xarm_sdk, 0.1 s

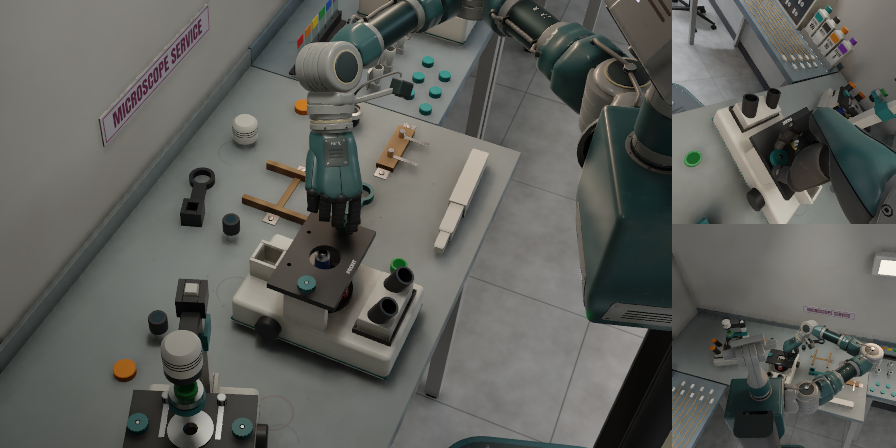R 416 -103 152, -1 1 -100, -21 98 1, 8, tips 11 30 125, 23 61 125, 7 45 69, -10 42 62, -21 40 56. Base. Camera 385 862 1186, 3 -68 -73, -99 -9 5
arm.set_servo_cartesian([416.2, -102.7, 151.6, 179.2, -0.5, -167.9])
arm.set_gripper_position(68)
arm.move_thumb(11.2, 30.1, 124.9)
arm.move_index(23.0, 61.1, 125.2)
arm.move_middle(6.8, 44.6, 69.3)
arm.move_ring(-10.0, 41.7, 61.8)
arm.move_little(-21.3, 40.4, 55.6)
base.move(0.0, 0.0, 0.0)

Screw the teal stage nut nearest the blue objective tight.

arm.set_servo_cartesian([416.4, -102.8, 151.4, 179.2, -0.5, -168.0])
arm.set_gripper_position(0)
arm.move_thumb(21.7, 49.7, 117.9)
arm.move_index(19.6, 43.7, 118.2)
arm.move_middle(6.8, 44.6, 69.4)
arm.move_ring(-10.0, 41.7, 61.9)
arm.move_little(-21.3, 40.4, 55.2)
base.move(0.1, -0.1, 0.0)
